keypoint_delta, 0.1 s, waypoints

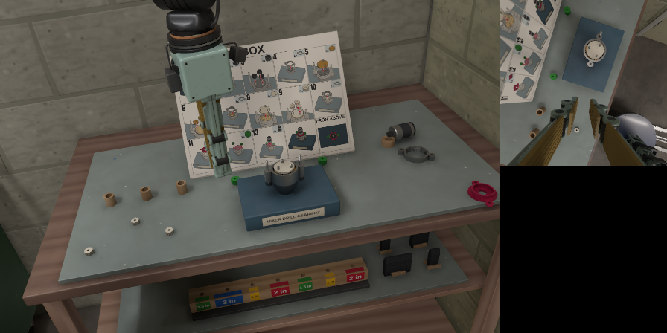R -112 475 724, 2 100 1, 32 0 -95, 28. Camera 637, -6 56 82, 99 11 0

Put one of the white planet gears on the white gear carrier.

R445519484496500498496500498
